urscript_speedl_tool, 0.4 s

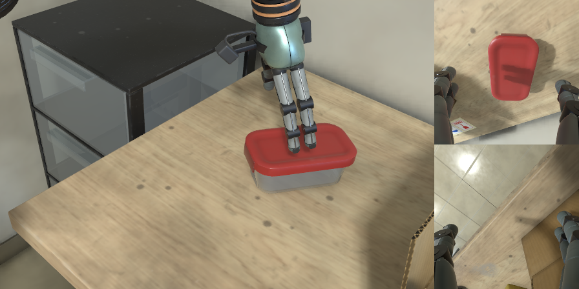R 237 397 48, 0 100 0, -6 0 100, 126, tips 0 -75 146, 12 74 147, -12 74 147. L 117 400 594, 20 98 4, -22 0 98, 126, tips 0 75 146, 12 -74 147, -12 -74 147. Camera 548, 3 62 78, 100 -5 0

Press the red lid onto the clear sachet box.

speedl(in_tool([0.001, -0.001, -0.001, 0.00, 0.00, 0.00]), a=5) # right
rq_move(0) # right
set_thumb([0.000, 0.000, 0.000]) # right
set_index([0.000, 0.000, 0.000]) # right
set_middle([0.000, 0.000, 0.000]) # right
speedl(in_tool([0.027, -0.018, -0.045, 0.00, 0.00, 0.00]), a=5) # left
rq_move(0) # left
set_thumb([0.000, 0.000, 0.000]) # left
set_index([0.000, 0.000, 0.000]) # left
set_middle([0.000, 0.000, 0.000]) # left
